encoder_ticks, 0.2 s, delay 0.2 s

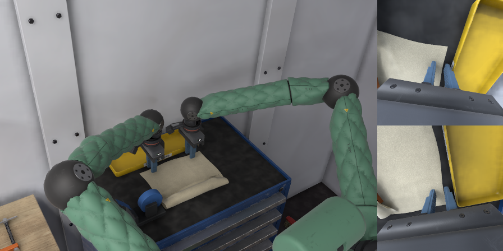R joints 126 28 -122 99 -61 74 147, 781 -81 20, 0 0 -100, 100 0 0, 21. L joints 130 26 -129 98 -55 69 144, 783 83 20, -1 0 -100, 100 0 -1, 21. Torso joints 497. Base. Camera -258 606 1148, 66 -42 -62, -51 -86 4
3477,2370,657,3172,1357,2887,3722,21,3526,2339,582,3168,1419,2838,3688,21,497,0,0,2048

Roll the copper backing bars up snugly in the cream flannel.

3477,2371,647,3188,1354,2872,3731,0,3524,2341,577,3186,1410,2824,3701,0,498,0,0,2048
